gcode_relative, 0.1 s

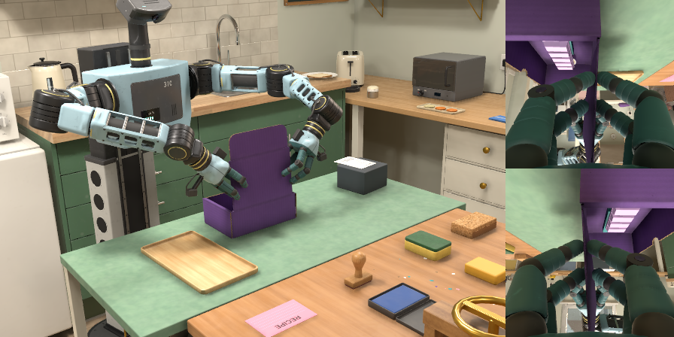R 522 -101 131, 19 68 -71, -97 25 -2, 1, tips 19 -13 129, 19 4 129, -19 10 128, -19 -12 129. L 561 55 133, -16 -69 -71, 97 -24 2, 0, tips 19 15 129, 19 -2 128, -19 -8 127, -19 13 128. Base. Camera 1486 -1147 653, -62 72 -31, 76 65 -4

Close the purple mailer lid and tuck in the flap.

T1 G91 G1 X-0.8 Y-0.3 Z0.0 A0.0 B0.0 C0.0 S9.2
T1 M100 (thumb) 0.0 -2.7 0.1
T1 M100 (index) 0.0 2.7 0.2
T1 M100 (middle) 0.0 2.4 0.1
T1 M100 (ring) 0.0 -1.9 0.1
T2 G91 G1 X0.0 Y0.0 Z0.0 A0.0 B0.0 C0.0 S8.4
T2 M100 (thumb) 0.0 2.8 0.1
T2 M100 (index) 0.0 -2.7 0.2
T2 M100 (middle) 0.0 -2.6 0.1
T2 M100 (ring) 0.0 3.0 0.1
